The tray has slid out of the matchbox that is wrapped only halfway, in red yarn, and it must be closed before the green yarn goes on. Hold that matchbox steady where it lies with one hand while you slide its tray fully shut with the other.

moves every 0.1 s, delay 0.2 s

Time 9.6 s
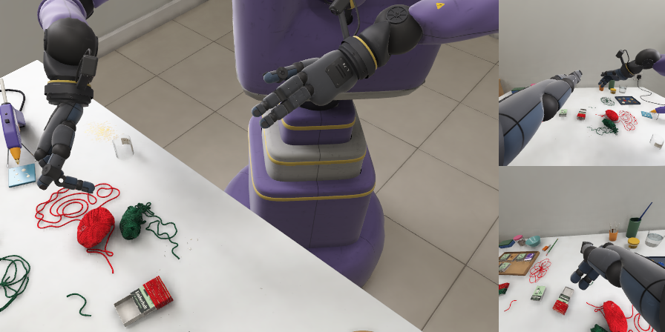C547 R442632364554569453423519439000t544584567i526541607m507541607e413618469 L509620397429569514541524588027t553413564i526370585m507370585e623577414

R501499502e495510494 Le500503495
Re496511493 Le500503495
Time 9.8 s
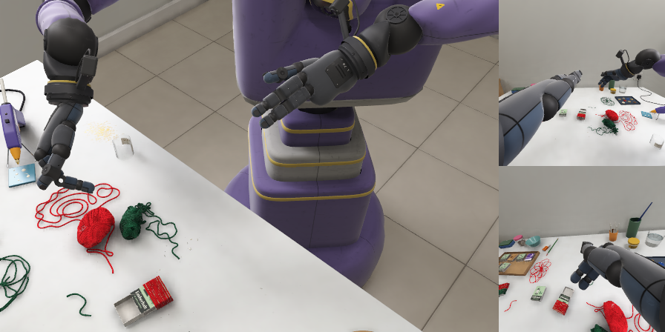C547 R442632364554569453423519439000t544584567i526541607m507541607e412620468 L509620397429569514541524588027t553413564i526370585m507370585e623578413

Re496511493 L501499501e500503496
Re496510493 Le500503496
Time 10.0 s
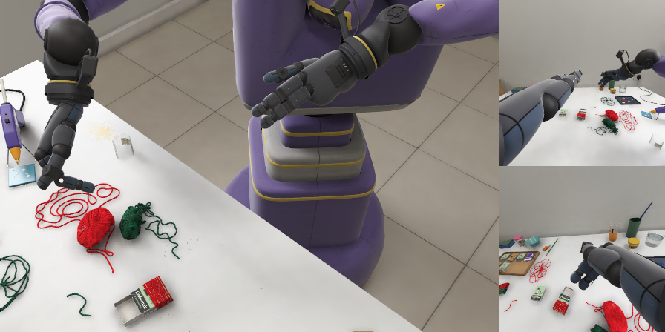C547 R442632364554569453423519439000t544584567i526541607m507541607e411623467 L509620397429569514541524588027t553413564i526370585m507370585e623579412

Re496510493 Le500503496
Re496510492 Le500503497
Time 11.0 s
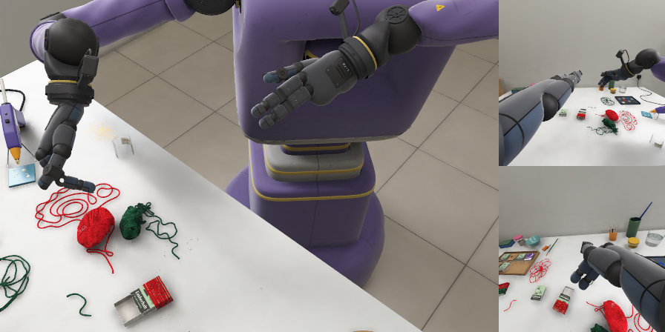C547 R442632364554569453423519439000t544584567i526541607m507541607e407635460 L509620397429569514541524588027t553413564i526370585m507370585e624581409

R501499502e499504496 Le500503499
Re499503497 Le500503499
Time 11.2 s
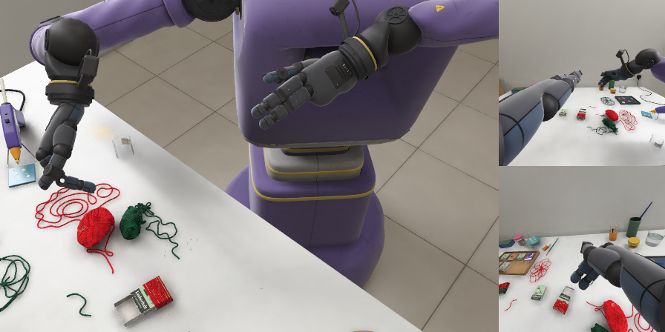C547 R442633364554569453423519439000t544584567i526541607m507541607e407636459 L509620397429569515541524588027t553413564i526370585m507370585e624581409

R501500501e499502497 Le500502499
Re499501497 L501499501e500502499
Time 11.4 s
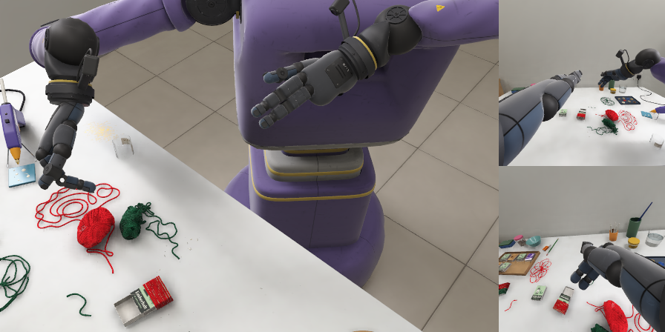C547 R442633365554569453423519439000t544584567i526541607m507541607e407637458 L509620397429569515541524588027t553413564i526370585m507370585e624582409

Re499501497 Le500503499
hold
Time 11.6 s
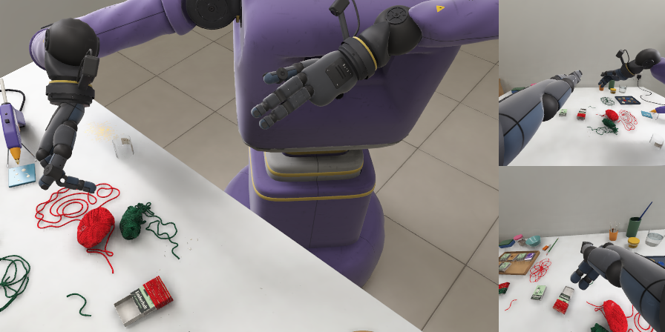C547 R442633364554569453423519439000t544584567i526541607m507541607e407638458 L509620397429569514541524588027t553413564i526370585m507370585e624582409

hold
hold
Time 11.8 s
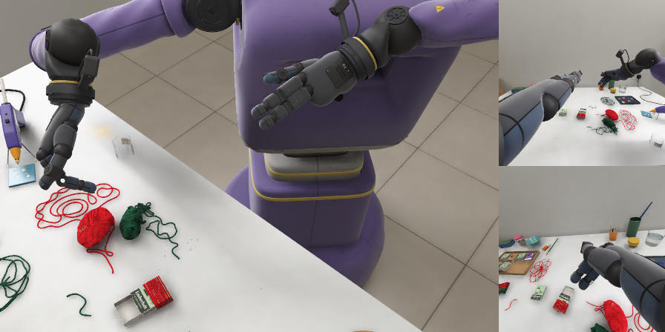C547 R442633364554569453423519439000t544584567i526541607m507541607e407638457 L509620397429569515541524588027t553413564i526370585m507370585e624582409

hold
R501501500 L500502500
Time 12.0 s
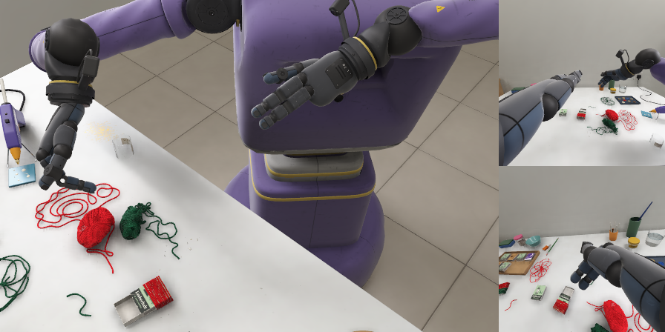C547 R442632364554569453423519439000t544584567i526541607m507541607e407638457 L509620397429569514541524588027t553413564i526370585m507370585e624582409

R501505497 L494510495499500499500
R501510492 L488519488498501498500
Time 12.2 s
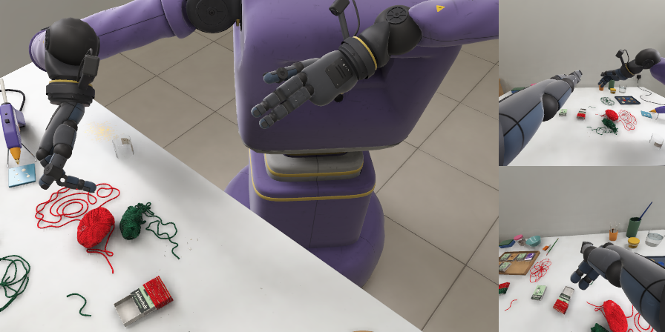C547 R442633364554569453423519439000t544584567i526541607m507541607e407638457 L509620397429569514541524588027t553413564i526370585m507370585e624582408

R501516488 L482529482498502497500
R501520486 L478536479498502497500e474523487
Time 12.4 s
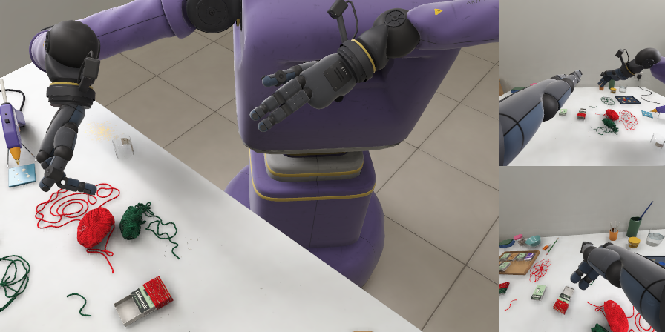C547 R443634364554569453423519439000t544584567i526541607m507541607e407638457 L508622396429569514542525588027t553413564i526370585m507370585e623584408

R501522485 L477539478497502496500e469523489
R501522486 L477538477496501496500e469524491
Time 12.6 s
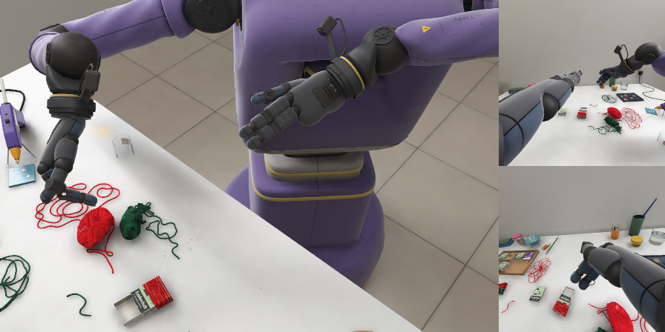C547 R443637361554570453423519439000t544584567i526541607m507541607e407637457 L504629392431571514543525587027t553413564i526370585m507370585e618588405

R502521488 L477537478496502496500e470529492
R502524488 L477539477497502495500e471538492
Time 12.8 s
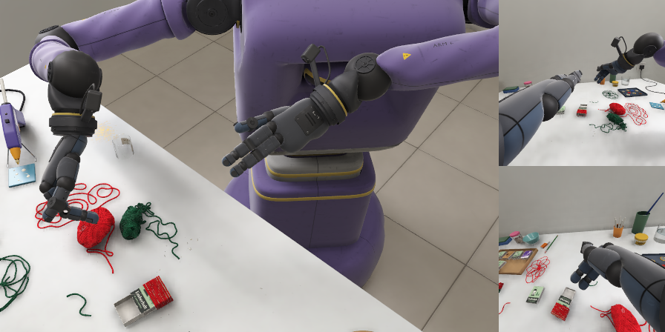C547 R443643357554570453423519439000t544584567i526541607m507541607e407638456 L498638386434573514546525585027t553413564i526370585m507370585e611593402

R501524488 L477538476496502495500e471541495
R501523489 L477537477496502495500e469539499
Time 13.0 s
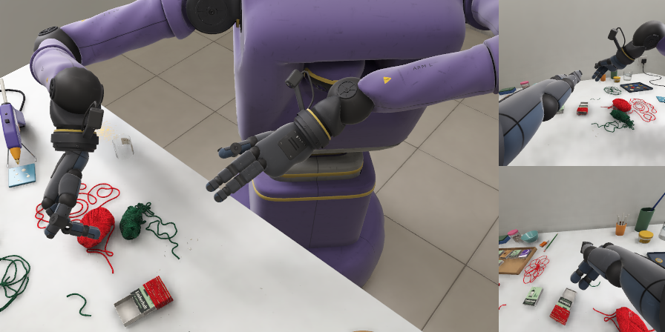C547 R443648354554570453423519439000t544584567i526541607m507541607e407638455 L493647381436576513548526584027t553413564i526370585m507370585e605599401

R501521492 L479534480496502496500e469533503
R501519494 L482530483496502496500e471526505
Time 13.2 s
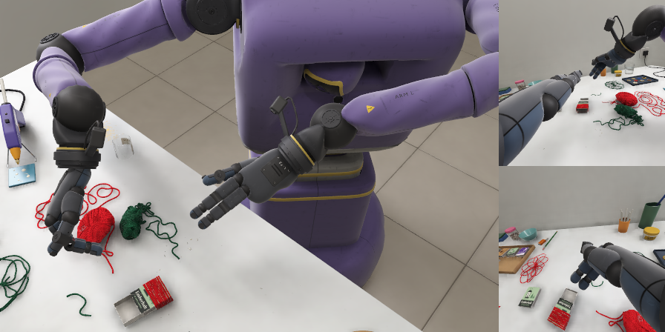C547 R443654351554570453423519439000t544584567i526541607m507541607e408641453 L488656376440579512551526582027t553413564i526370585m507370585e598607400

R501514495 L486522487497501496500e475519506
R501510497 L490515491498501498500e481513506
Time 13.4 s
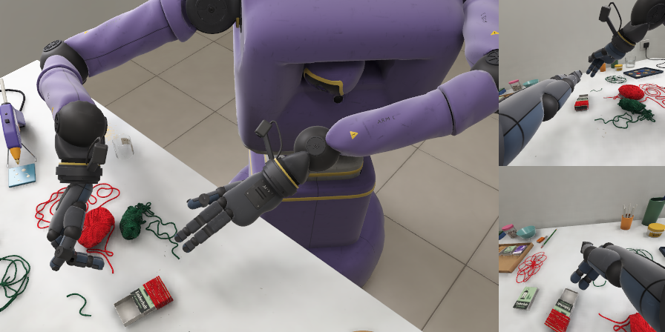C547 R443660348554569453423519439000t544584567i526541607m507541607e410645452 L482665370443582511554527580027t553413564i526370585m507370585e589617401

R501504500 L496507496e489507504
R501500501 L500501500499500500500e496503502
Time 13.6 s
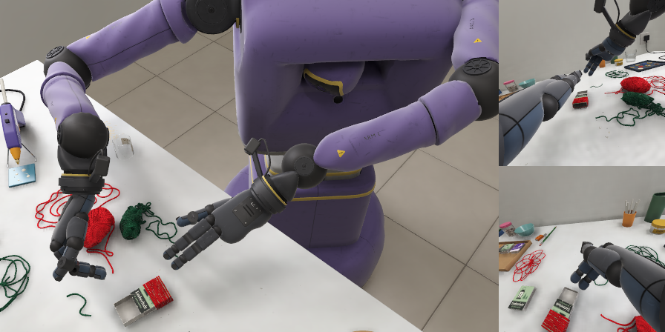C547 R443663347554569453423519439000t544584567i526541607m507541607e411646451 L479669368446583510555527579027t553413564i526370585m507370585e586619401

Le498502500
hold
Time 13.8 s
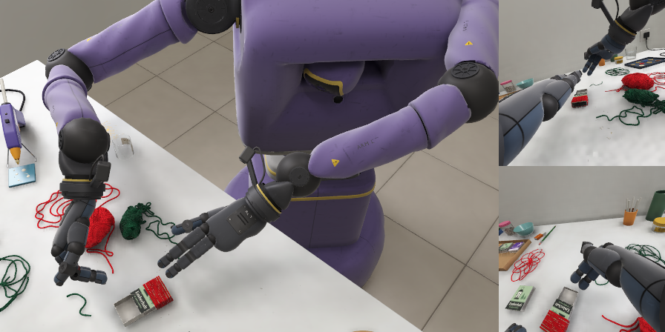C547 R443664347554569453423519439000t544584567i526541607m507541607e411647451 L478672366446584510556527579027t553413564i526370585m507370585e584620402

R501499500 L500500502
R502498493 L496503503e494508502
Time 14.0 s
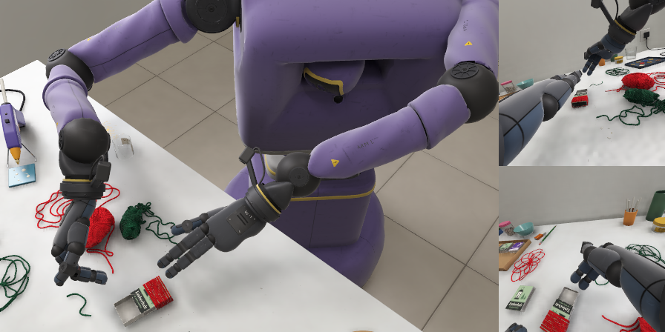C547 R444664347554570453423519439000t544584567i526541607m507541607e411647451 L478672366446584509556527578027t553413564i526370585m507370585e584620402

R504500486 L492510504e492517505
R505506481 L490518505e488526507
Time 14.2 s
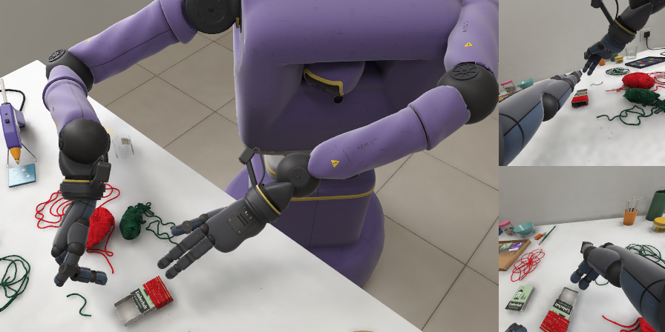C547 R444664346554569453423519439000t544584567i526541607m507541607e411647451 L478672366446584509556527579027t553413564i526370585m507370585e584621402

R506513480 L490522506e487530509
R504519486 L493523504e489529510
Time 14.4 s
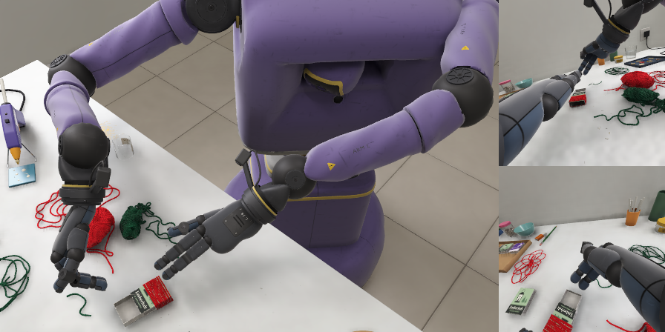C547 R444664343554569453423519439000t544584567i526541607m507541607e413649448 L476674367446584509556527579027t553413564i526370585m507370585e582624403

R502520495 L496520503e491525509
R501517500 L499516503e494518507
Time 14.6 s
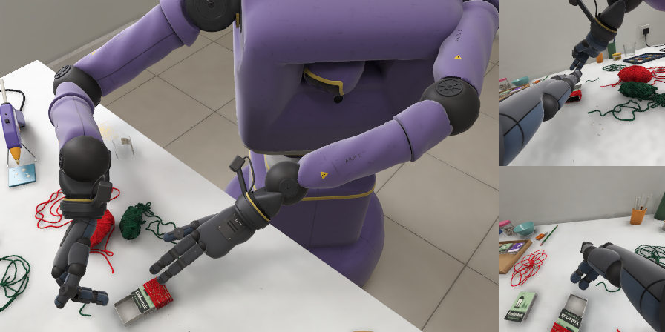C547 R446669337555569453423519439000t544584567i526541607m507541607e417654443 L473681368446584509556527579027t553413564i526370585m507370585e579634406

R500512501 L501511502e496512505
R501506501 L502506502500500499500i500501501m500501501e497507504
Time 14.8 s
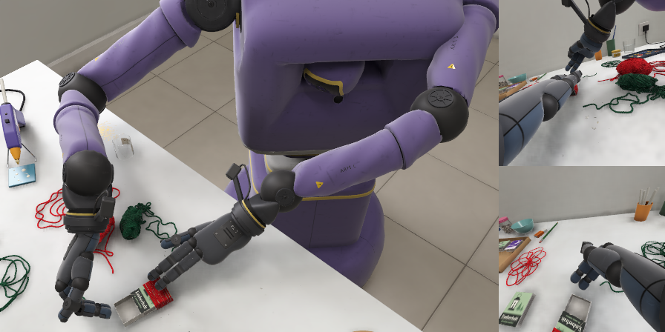C547 R446672337554570453423519439000t544584567i526541607m507541607e417655443 L472684368446584509556527579027t553413564i526370585m507370585e578636407

L502504502e497502502
Lm500503503
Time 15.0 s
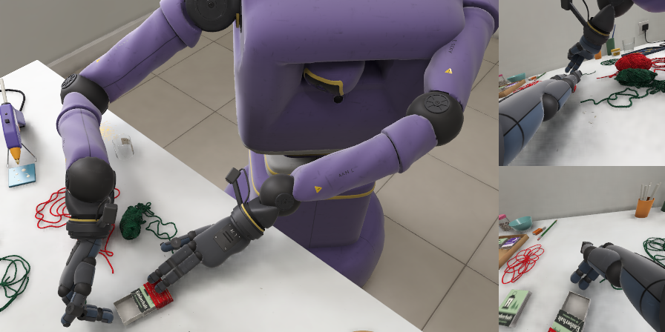C547 R446675337554569453423519439000t544584567i526541607m507541607e418656444 L472686368446583508556528578029t553413564i526369583m507369583e577639408

hold
Lt499499500m500503504
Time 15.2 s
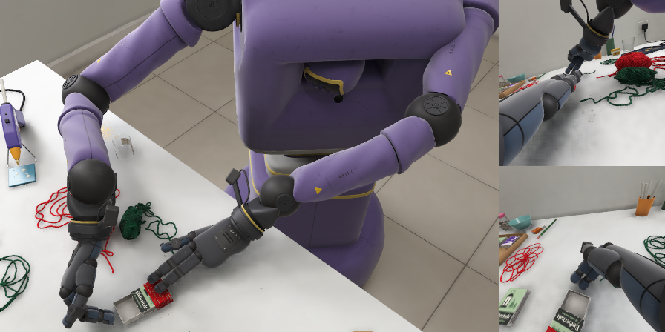C547 R446676337554569453423519439000t544584567i526541607m507541607e418656444 L472687368446584508556529578029t553413564i526368582m507368582e577640408

hold
Lt500500499
R500498500 Lm500504505
Lt499499500m500505506
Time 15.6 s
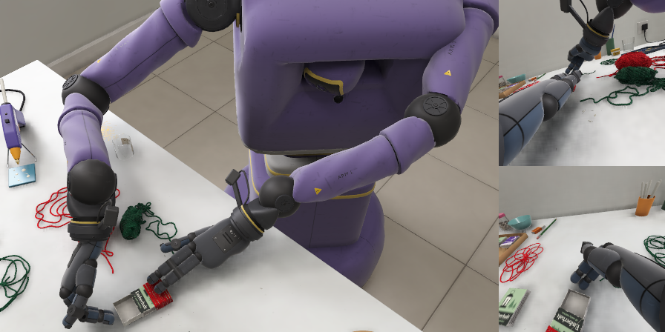C547 R446676337554569453423519439000t544584567i526541607m507541607e418656444 L472687368446584507556529578029t552412564i526368581m507368581e577640408

Lm500506507
hold
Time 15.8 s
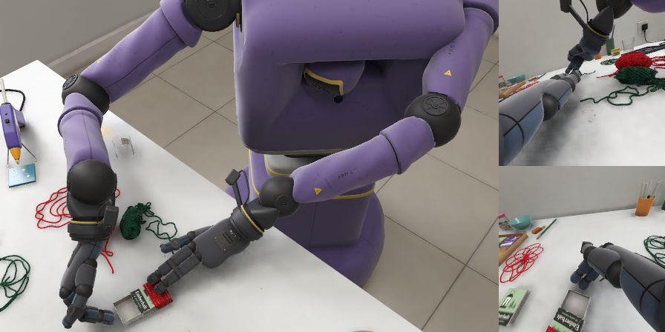C547 R446676336554569453423519439000t544584567i526541607m507541607e418656443 L472687368446584507556529578029t552412563i526368582m507368582e577640408

Lm500506507
R502498502 Lm500506507
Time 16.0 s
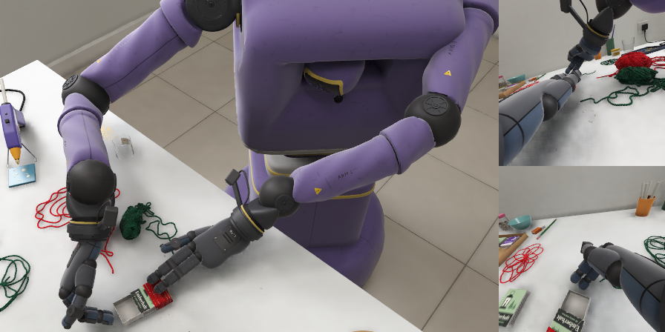C547 R446676336554569453423519439000t544584567i526541607m507541607e418656443 L472687368446584507556529578028t552412563i526368582m507368582e577640408

R505498504 Lm500507508
R507499505
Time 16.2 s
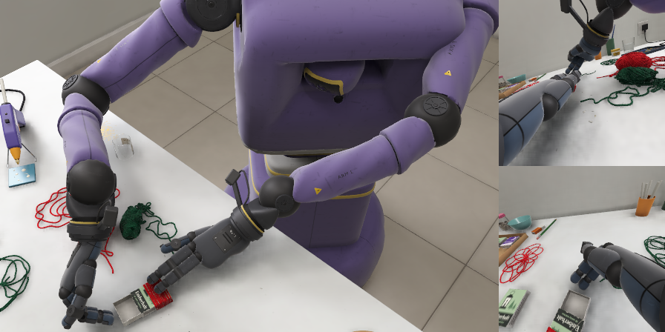C547 R446676337554569453423519439000t544584567i526541607m507541607e418656443 L472687368446584507556530578028t551412563i526369582m507369582e577640408

R508499506 Lm500507508
R509498507 Lm500508509
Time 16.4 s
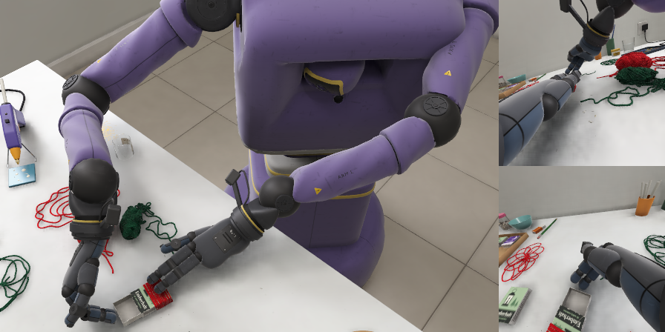C547 R447676337554569453423519439000t544584567i526541607m507541607e418657444 L472686368446584507556530578028t551412563i526369583m507369583e577640408

R510498507
R508499506 Lm500508509
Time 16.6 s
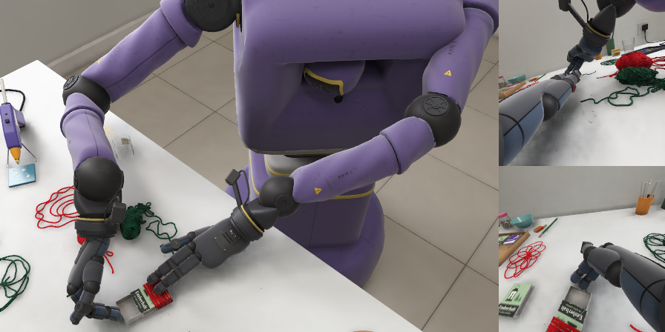C547 R449676339554569453423519439000t544584567i526541607m507541607e418657444 L472686368445584507556530578028t551412563i526369583m507369583e577640408

R507499504 Lm500508509
R505498503
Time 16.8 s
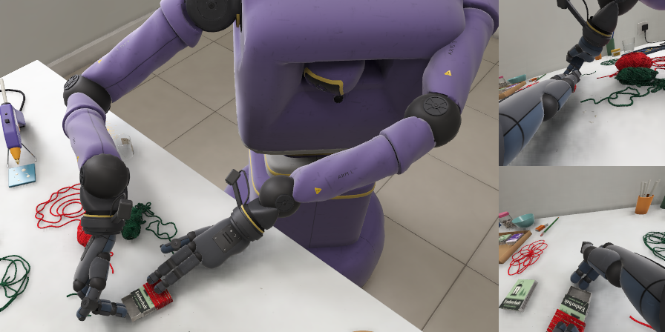C547 R451676340554569453423519439000t544584567i526541607m507541607e418657445 L472686368445584507556530578027t551412563i526369583m507369583e577640408

R505498503 Lm500509510
R504499503
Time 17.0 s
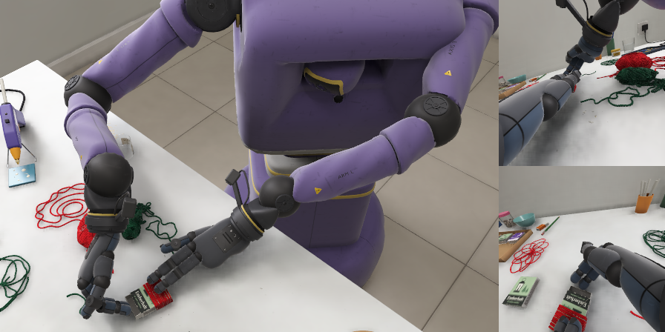C547 R452676341554569453423519439000t544584567i526541607m507541607e419658445 L472686367445583507556530578027t551412563i526369583m507369583e577640408

R503499503
R503499503
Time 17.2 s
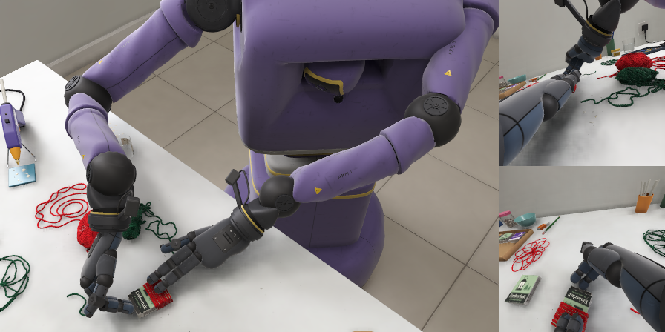C547 R453676341554569453423519439000t544584567i526541607m507541607e419658445 L472686367445583507556530578027t551412563i526369584m507369584e577640408

R503498502 Lm500509510
R503498502
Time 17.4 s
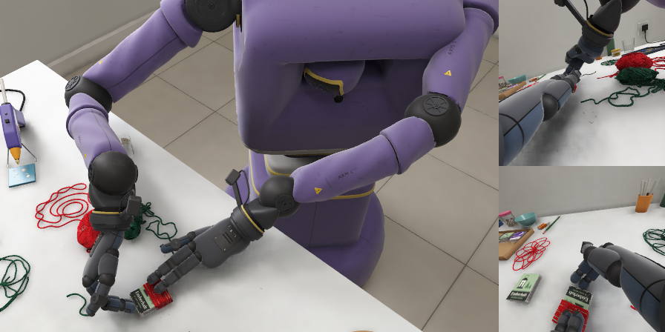C547 R453676342554569453423519439000t544584567i526541607m507541607e419658445 L472686367445583507555530578027t551412563i526370584m507370584e577640408

hold
R501499501 Lm500510510
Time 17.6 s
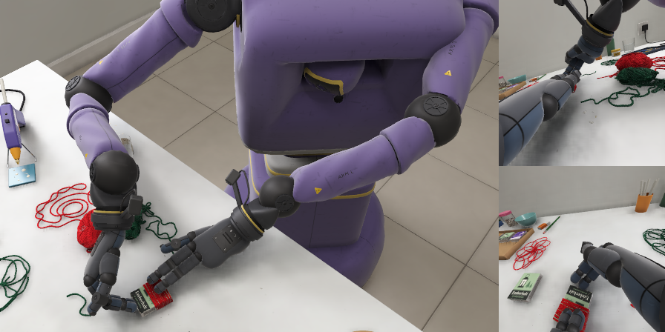C547 R454676342554569453423519439000t544584567i526541607m507541607e419658445 L472686367445583507555530578027t551412563i526370584m507370584e577640408

Rm500499499
R501499501
R499497500 L503501504
R494493497 L502494504e501498499
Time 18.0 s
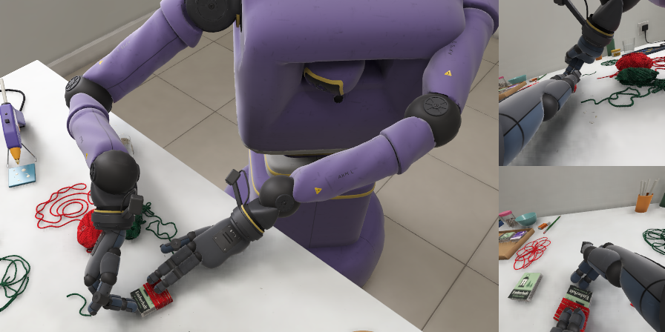C547 R454676342554569453423519439000t544584567i526541607m507541607e419658445 L472686367445583507555530578026t551412563i526370584m507370584e577640408

R492485497m500499499 L502485504e503498498
R493475500 L502477504m500508508e504495497
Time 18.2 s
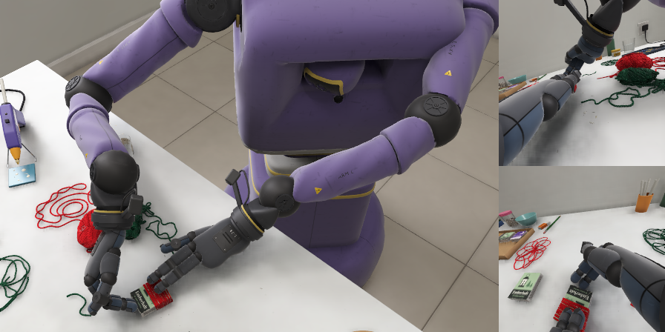C547 R453676342554569453423519439000t544584567i526541607m507541607e419658445 L472686367445583507555530578026t551412563i526370585m507370585e577640408

R496467507m500499500 L505469503m500501502e508491494
R497462515m500500501 L511464504m500497497e516487490
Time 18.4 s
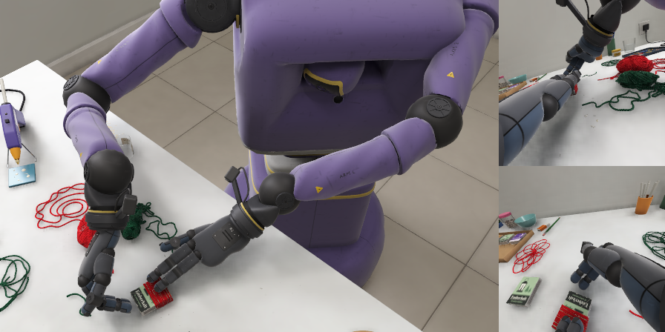C547 R451674340554569453423519439000t544584567i526541607m507541607e418657445 L472684368446584508556528578023t551412563i526373588m507373588e578640408

R497463520m500500501 L517464506m500497496e522485488
R497467522m500500499 L521467508e526486489
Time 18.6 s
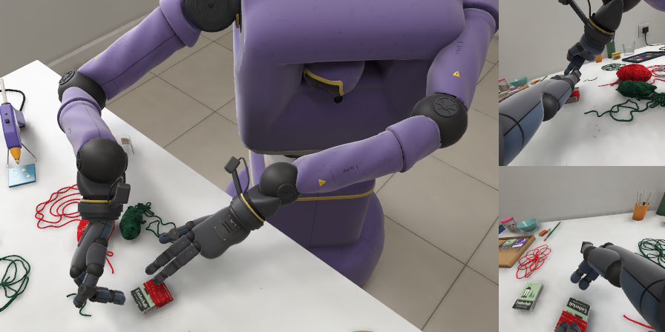C547 R450665342554569453423519439000t544584567i526540607m507540607e415652445 L473676368447584509556527578023t551412563i526373588m507373588e582637405

R498475520m500500499 L521474509e524490491
R498483515 L518482507e519493494
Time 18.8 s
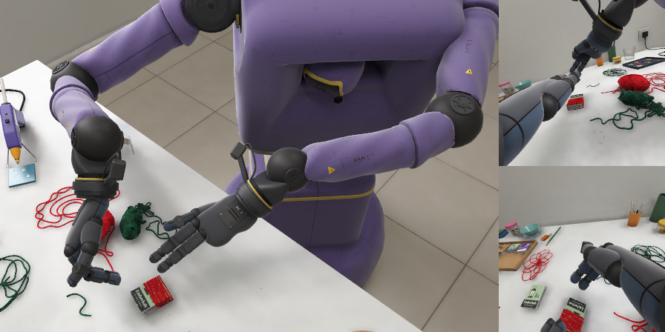C547 R449659346554569453423519439000t544584567i526541607m507541607e413649446 L476670369447584509556527578025t551412563i526371586m507371586e585635404

R499490509 L511489504e511496497
Re498495501 L505494502e504498499
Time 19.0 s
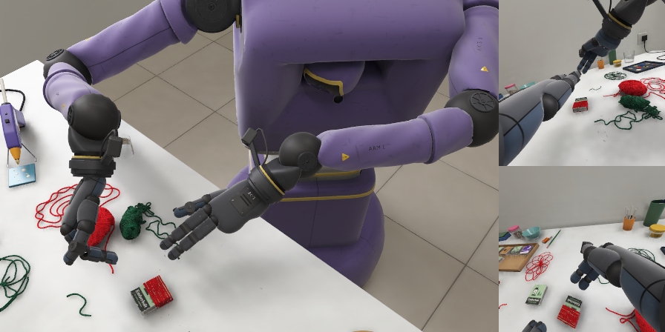C547 R449653350554569453423518439000t544584567i526540607m507540607e411645449 L480664370447584509556527579026t551412563i526371585m507371585e591633402

Le500499500
hold
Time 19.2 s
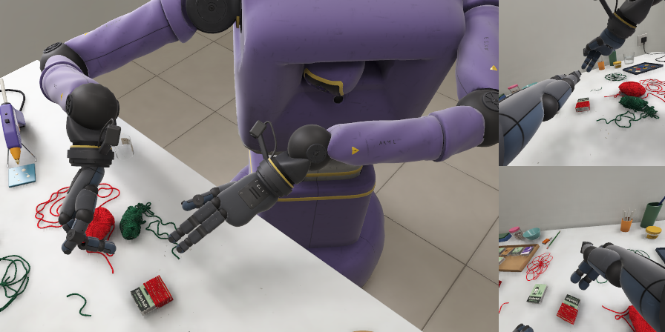C547 R448651352554569453423519439000t544584567i526541606m507541606e410643451 L483661371447584509556527579026t551412563i526371585m507371585e594632401

hold
hold
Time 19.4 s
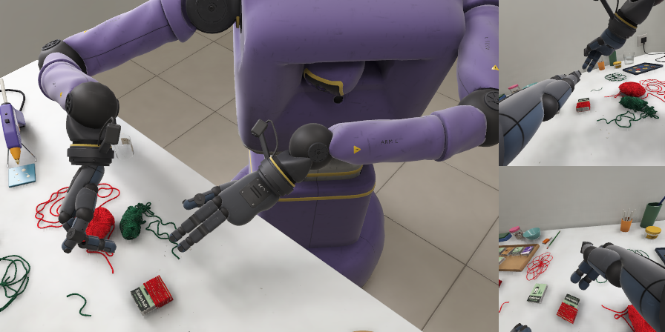C547 R448651352554569453423519439000t544584567i526541606m507541606e409642451 L483661371447584509556527579026t551412563i526371585m507371585e594631401

hold
R501499502
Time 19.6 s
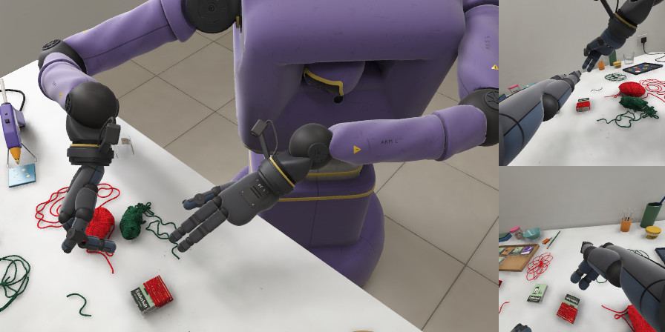C547 R448651352554569453423519439000t544584567i526541606m507541606e409642451 L483661371447584509556527579026t551412563i526371585m507371585e594631401

hold
hold
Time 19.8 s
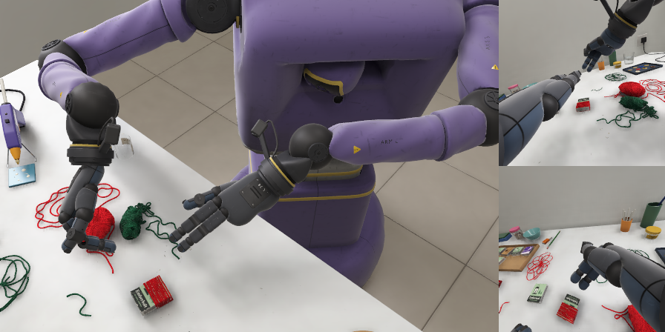C547 R448651352554569453423519439000t544584567i526541606m507541606e409642451 L483661371447584509556527579026t551412563i526371585m507371585e594631401

hold
hold
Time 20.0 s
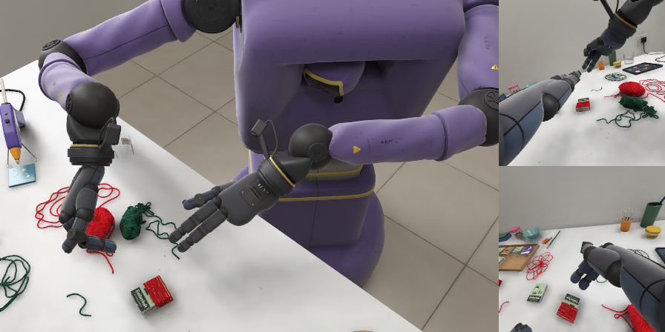C547 R448651352554569453423519439000t544584567i526541606m507541606e409642451 L483661371447584509556527579026t551412563i526371585m507371585e594631401

hold
